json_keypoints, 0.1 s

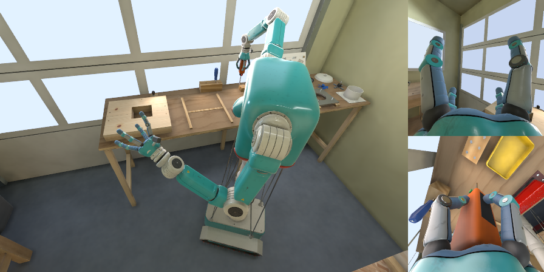R 167 -745 237, 2 0 -100, -26 97 0, 35, tips 0 -24 122, 25 0 122, 0 25 122, -23 0 122. L 515 279 420, 83 -24 51, -55 -52 65, 126, tips 0 73 123, 73 0 123, 0 -73 123, -73 0 123. Base. Camera 140 731 910, 14 -70 -70, -97 -23 3
{"right": {"points": [165.2, -744.9, 357.3, 174.2, -771.5, 237.5, 160.2, -718.4, 237.2], "thumb": [0.0, -23.6, 121.6], "index": [25.1, 0.0, 121.7], "middle": [0.0, 24.8, 121.9], "ring": [-23.3, 0.0, 121.6]}, "left": {"points": [415.6, 307.0, 358.0, 474.3, 240.3, 466.8, 555.0, 316.9, 372.2], "thumb": [0.0, 72.7, 123.1], "index": [72.8, 0.0, 123.1], "middle": [0.0, -72.8, 123.1], "ring": [-72.8, 0.0, 123.1]}, "base": [0.0, 0.0, 0.000]}

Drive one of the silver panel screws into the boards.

{"right": {"points": [152.9, -777.2, 356.9, 159.0, -796.9, 237.0, 150.5, -757.8, 236.8], "thumb": [0.0, 6.5, 102.6], "index": [-16.6, 0.0, 88.9], "middle": [2.0, -17.2, 87.9], "ring": [17.5, 0.0, 89.7]}, "left": {"points": [416.0, 306.9, 357.8, 474.8, 240.3, 466.6, 555.5, 316.9, 372.0]}, "base": [-0.2, 0.0, 0.000]}
